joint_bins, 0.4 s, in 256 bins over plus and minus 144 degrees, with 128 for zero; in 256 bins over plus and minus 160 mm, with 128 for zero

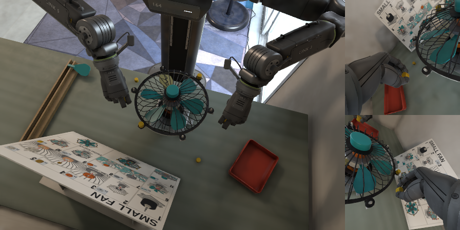R joints 115 36 -111 109 83 -50 43, 523 -50 178, -2 -1 -100, 82 57 -2, 7, tips 13 29 104, 20 49 105, 5 48 106, -8 36 47, -18 35 43. L joints 113 71 -112 122 71 -57 45, 496 257 148, 0 -1 -100, -97 22 0, 7, tips 13 -28 104, 20 -48 105, 5 -48 105, -9 -36 47, -18 -35 42. Torso joints 646. Base. Camera 793 144 732, -42 -7 -90, -25 97 4

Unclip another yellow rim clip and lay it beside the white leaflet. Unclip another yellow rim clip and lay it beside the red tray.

117 125 131 116 137 132 101 0 128 129 127 128 127 127 128 128 128 128 128 128 128 128 128 120 127 125 121 123 138 124 0 129 127 127 128 128 127 129 129 128 128 128 128 128 128 128 128 128 128 128
